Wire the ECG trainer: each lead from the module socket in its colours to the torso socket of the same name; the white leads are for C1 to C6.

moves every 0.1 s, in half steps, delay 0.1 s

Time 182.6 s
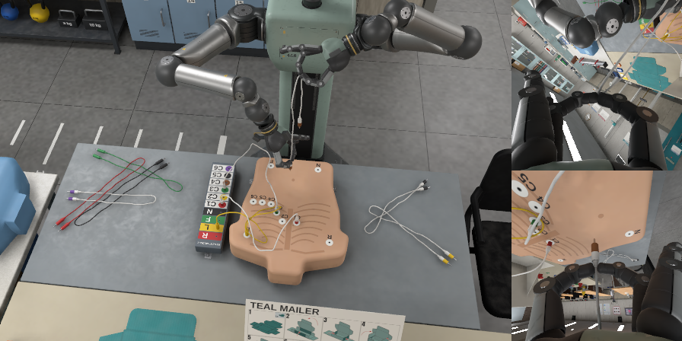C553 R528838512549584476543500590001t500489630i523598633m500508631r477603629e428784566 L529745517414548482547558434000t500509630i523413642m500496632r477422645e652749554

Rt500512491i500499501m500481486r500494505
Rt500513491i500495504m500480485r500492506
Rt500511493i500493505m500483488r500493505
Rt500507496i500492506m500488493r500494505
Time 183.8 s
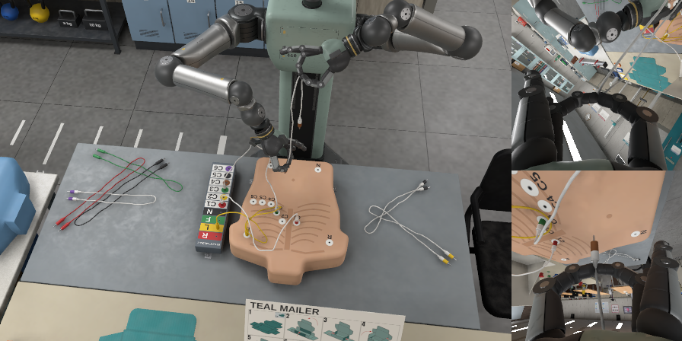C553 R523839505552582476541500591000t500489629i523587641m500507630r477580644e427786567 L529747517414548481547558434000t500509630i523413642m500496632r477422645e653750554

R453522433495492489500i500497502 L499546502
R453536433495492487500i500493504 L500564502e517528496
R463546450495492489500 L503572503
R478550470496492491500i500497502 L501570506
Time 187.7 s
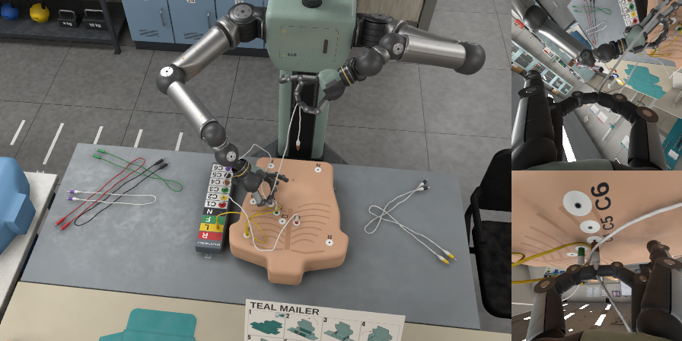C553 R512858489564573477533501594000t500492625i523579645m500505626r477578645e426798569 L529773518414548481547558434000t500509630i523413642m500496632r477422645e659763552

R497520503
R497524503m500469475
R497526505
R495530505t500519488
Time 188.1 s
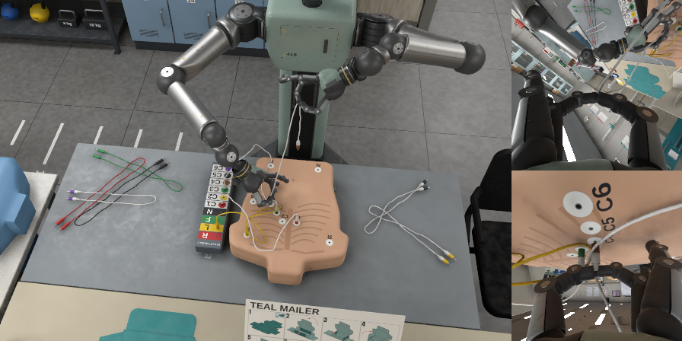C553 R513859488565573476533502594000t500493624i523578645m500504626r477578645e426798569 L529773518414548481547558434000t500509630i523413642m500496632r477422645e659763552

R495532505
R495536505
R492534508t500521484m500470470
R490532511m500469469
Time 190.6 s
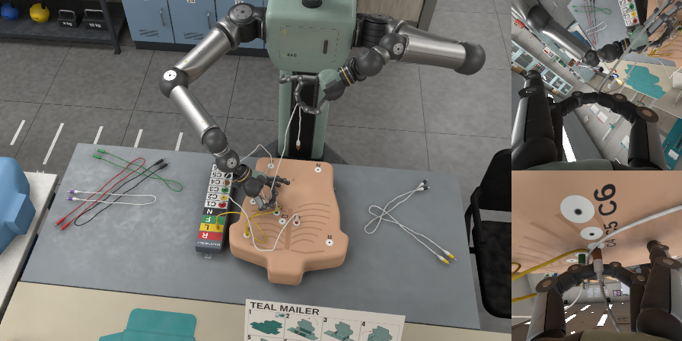C553 R513861487566573480533496594000t500492627i523582643m500503629r477585642e428799567 L529773517414548481547558434000t500509630i523413642m500496632r477422645e659762552

Rt500487502i500513492m500514501r500516489
Rt500487503i500513491m500512502r500510492
Rt500490501i500511492m500507501r500506495
Rm500503501
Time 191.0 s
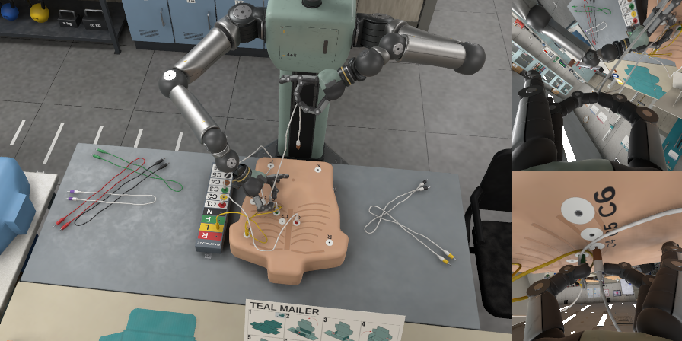C553 R513861487566573480533496594019t500480629i523598633m500517630r477601631e428799567 L529773517414548481547558434000t500509630i523413642m500496632r477422645e659763552

Rm500501500
hold
R497500505496500501500t500497501m500502500
R483500515491500504500t500498501
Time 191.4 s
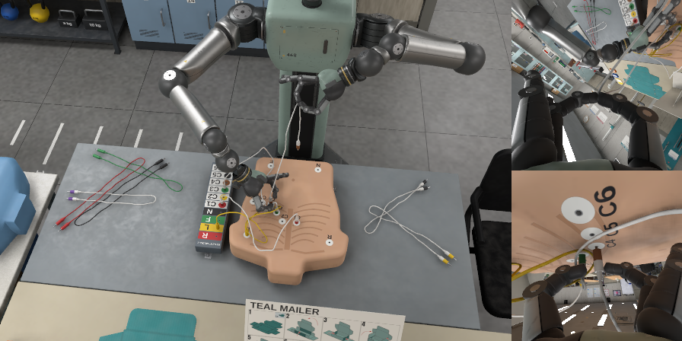C553 R513862488565573480533497594023t500477629i523602630m500518631r477602629e428799567 L529773517414548482547558434000t500509630i523413642m500496632r477422645e659763552

R467496525
R456474531t500502500
R458462529t500503500
R476474518
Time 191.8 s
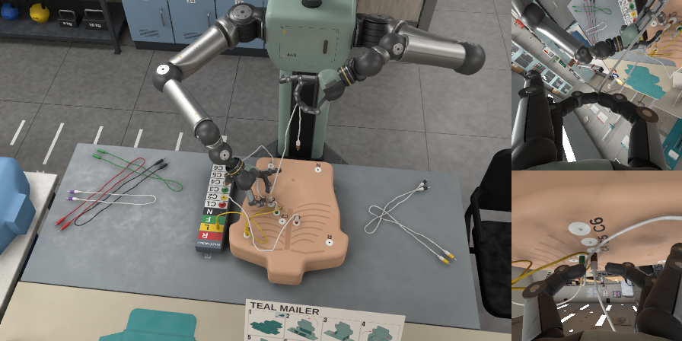C553 R504857493564573477533501594025t500477629i523602629m500519631r477602629e420797575 L529773517414548482547558434000t500509630i523413642m500496632r477422645e659763552

R494494508t500503500
hold
hold
hold
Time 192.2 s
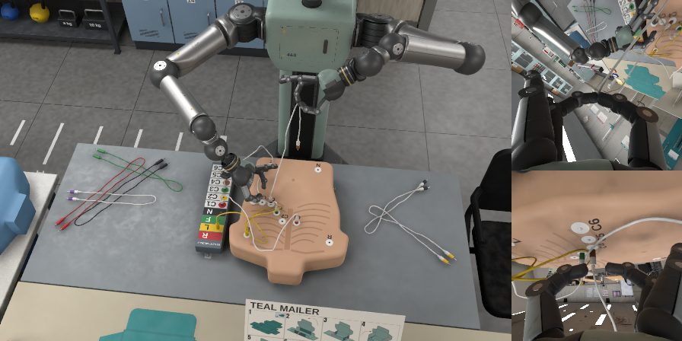C553 R504857493564573477533500594023t500479629i523602629m500520631r477602629e420797575 L529773517414548482547558434000t500509630i523413642m500496632r477422645e659763552

R509498494502500510500
R517500485507500519500
R526502481508500523500
R531502484507500521500
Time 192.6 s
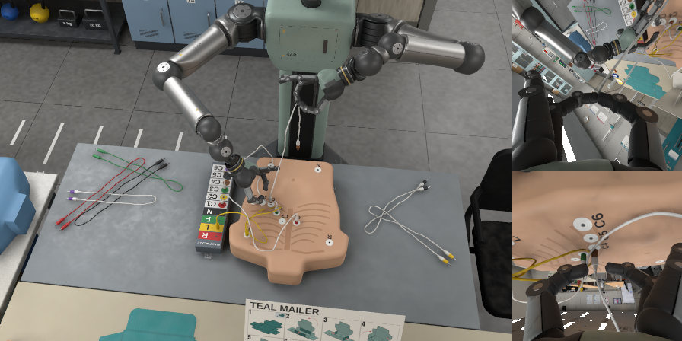C553 R507857491556580480533500594022t500479629i523602629m500520631r477602629e426794568 L529773517414548481547558434000t500509630i523413642m500496632r477422645e659763552

R526500489503500514500
R517498494t500501500m500498500
R508498500t500504500m500495500
hold
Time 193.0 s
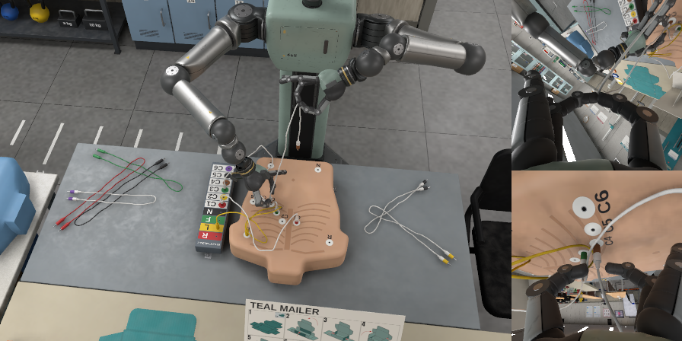C553 R511858489551584482533500594018t500481629i523602629m500517631r477602629e431792563 L529773517414548481547558434000t500509630i523413642m500496632r477422645e659763552

Rt500504500m500495500
Rt500504500m500495500
Rm500495500
Rt500504499m500495500
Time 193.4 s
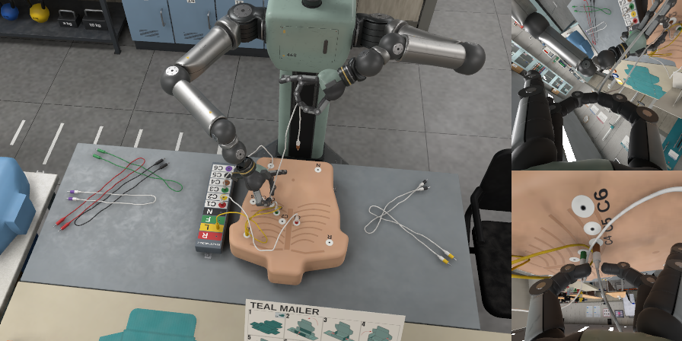C553 R511858489551584482533500594010t500484630i523602629m500512631r477602629e431792563 L529773517414548481547558434000t500509630i523413642m500496632r477422645e659763552

Rt500504499m500495500
Rt500504499m500495500
Rt500504500m500495500
Rt500504500m500499500
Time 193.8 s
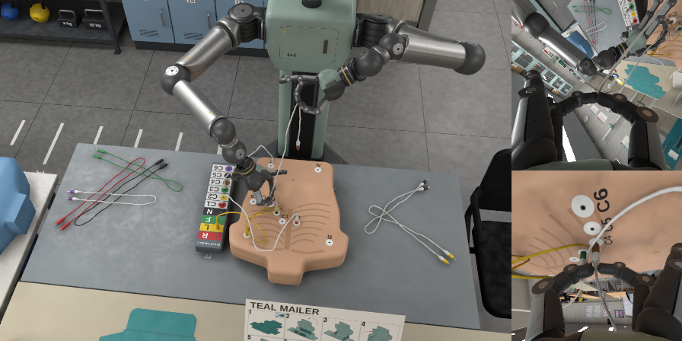C553 R511858489551584482533500594002t500488629i523602629m500508631r477602629e431792563 L529773517414548481547558434000t500509630i523413642m500496632r477422645e659763552

Rt500502498m500495497
Rt500507495i500497503m500487491r500496503
Rt500511492i500494505m500480486r500494505
Rt500512492m500479485r500494505
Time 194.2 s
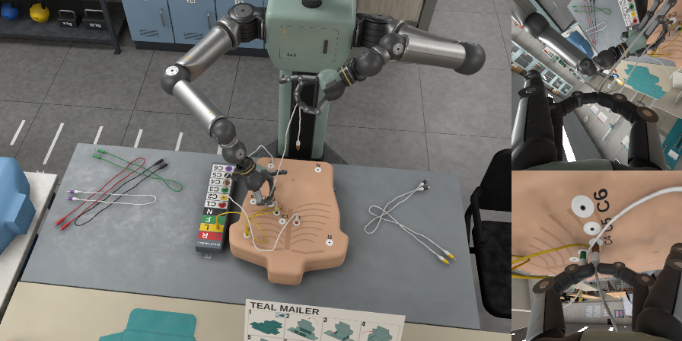C553 R511858489551584482533500594001t500489629i523600631m500508631r477599632e431792563 L529773517414548481547558434000t500509630i523413642m500496632r477422645e659763552

Ri500494505r500494505
Ri500494505r500494505
Ri500494505r500493505
Ri500494504r500493505
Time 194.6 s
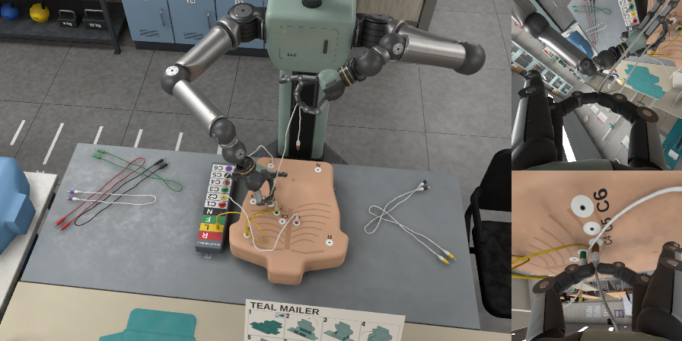C553 R511858489551584482533500594001t500489629i523592638m500508631r477592638e431792563 L529773517414548481547558434000t500509630i523413642m500496632r477422645e659763552

hold
Ri500498501r500495503
R498500500
hold
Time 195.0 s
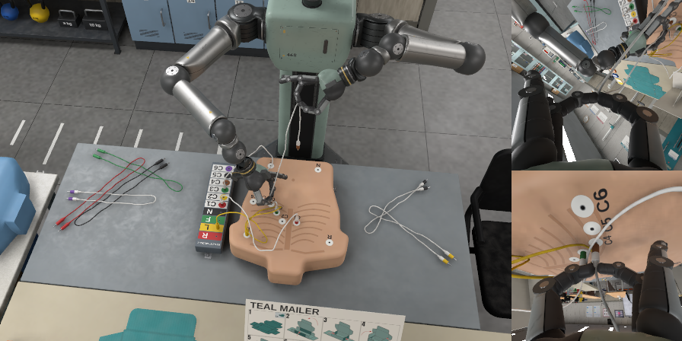C553 R511858489551584482533500594001t500489629i523585643m500508631r477586642e431792563 L529773517414548481547558434000t500509630i523413642m500496632r477422645e659763552

Rr500498501
hold
Rr500498501
hold
R500502502t500518487i500505497m500471476
R503506503t500522481m500466466r500498501
R505510505t500523481m500465465
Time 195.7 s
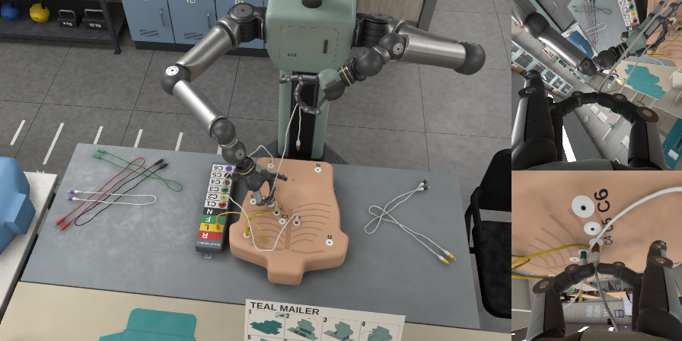C553 R511858489551584482533501594001t500489629i523587642m500508631r477583643e431792563 L529773517414548481547558434000t500509630i523413642m500496632r477422645e659763552

R503514503r500498501
R497516503t500520484m500469471r500498501
R493516506t500520485
R493516506t500520484m500470470
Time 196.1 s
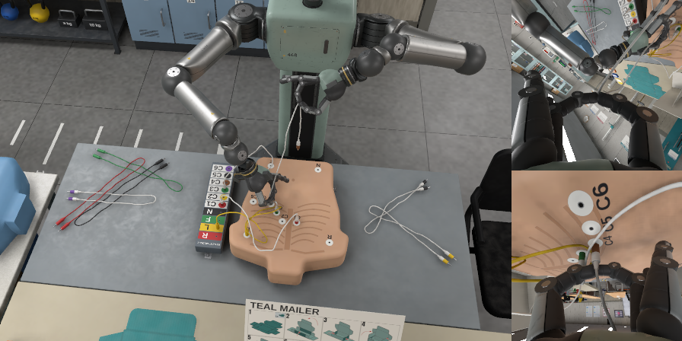C553 R512859489551584481533501595000t500493627i523589640m500502629r477581644e432793563 L529773517414548481547558434000t500509630i523413642m500496632r477422645e659763552

R493520506r500499500
R493524506
R491528506r500499500
R489530507m500469470r500497501
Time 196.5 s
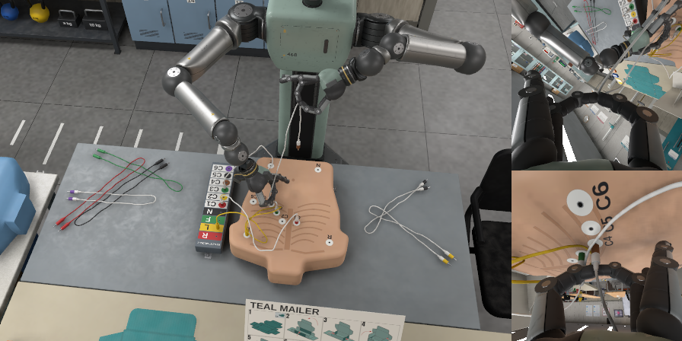C553 R513860488552584481532501595000t500493627i523589640m500503629r477580644e432794563 L529773518414548481547558434000t500509630i523413642m500496632r477422645e659763552

R489530507t500521484
R485528508
R486522510502502500500i500499500m500469469
R486522512
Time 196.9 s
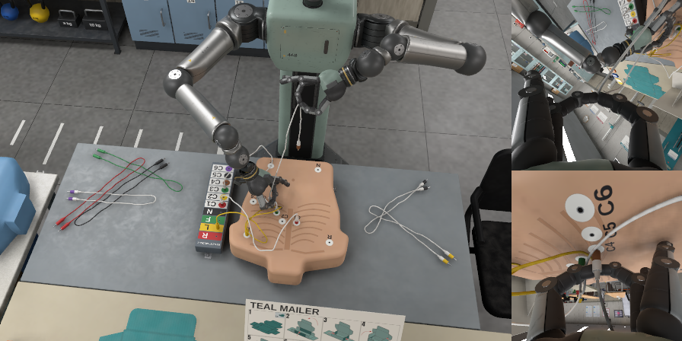C553 R513863488552584482533500594000t500493627i523590639m500503629r477578645e433795562 L529773517414548481547558434000t500509630i523413642m500496632r477422645e659763552

Rt500521483
Ri500494503
Ri500493504
hold
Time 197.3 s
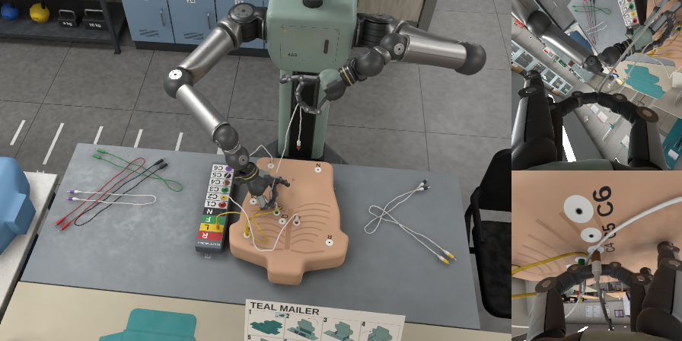C553 R513863488552584482533500594000t500492627i523590639m500503629r477578645e433795562 L529773517414548481547558434000t500509630i523413642m500496632r477422645e659763552

R497498503500500500500
hold
Ri500493504
Ri500493504
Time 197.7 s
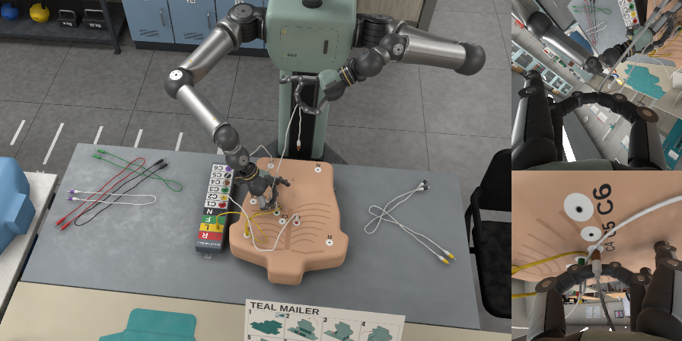C553 R513863488552584483533499595000t500493627i523587641m500503629r477578645e434794562 L529773517414548482547558434000t500509630i523413642m500496632r477422645e659763552

hold
R499498502500500500500
hold
hold
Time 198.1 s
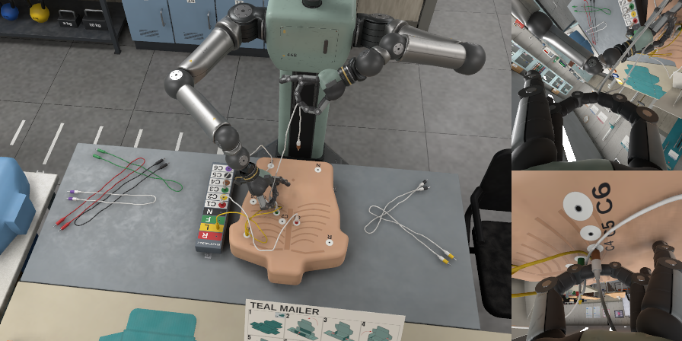C553 R514862488552584484532498595000t500493627i523585642m500503629r477578645e434794561 L529773517414548482547558434000t500509630i523413642m500496632r477422645e659762552

hold
R499498502500500500500
hold
hold
hold
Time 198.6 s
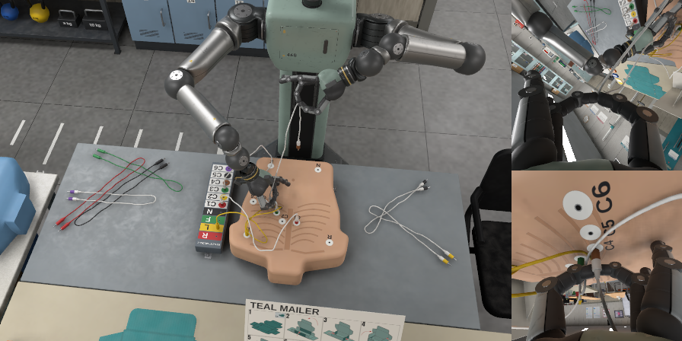C553 R514862488552584485532497595000t500493627i523583643m500503629r477578645e435794561 L529773517414548481547558434000t500509630i523413642m500496632r477422645e659763552

Ri500497501
Rt500518486i500499500m500472474r500503499
Rt500506494i500505497m500488489r500512494
Rt500493501i500514491m500508499r500518490
Rt500489502i500510494m500514501r500518488
Ri500513490r500515488
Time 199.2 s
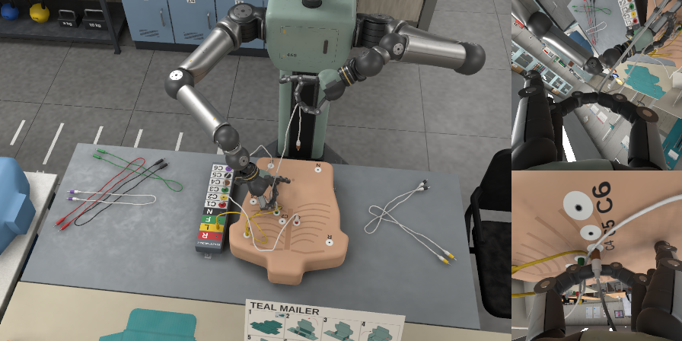C553 R514863488552584484532498595001t500489627i523593637m500508628r477593637e434794561 L529773517414548481547558434000t500509630i523413642m500496632r477422645e659763552

Ri500510492m500510502
Rt500495501r500506495
Rt500496500r500502499
hold
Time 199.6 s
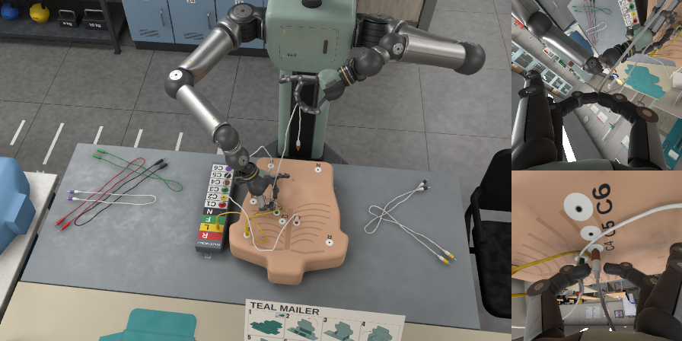C553 R513862488552584484532498595018t500481629i523602629m500517630r477603629e434794561 L529773517414548481547558434000t500509630i523413642m500496632r477422645e659763552

Rt500498500m500499500r500500501
R490496509496502501500t500496500m500502500
R469492516
R452476524t500498500r500501499
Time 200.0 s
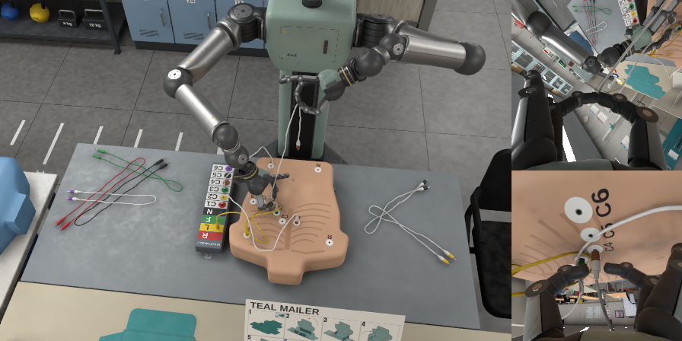C553 R511862489551584482533500594022t500478628i523602629m500518630r477601630e431794564 L529773517414548482547558434000t500509630i523413642m500496632r477422645e659763552

R447456528t500500501
R458458523
R483480513t500501500
Rt500501500
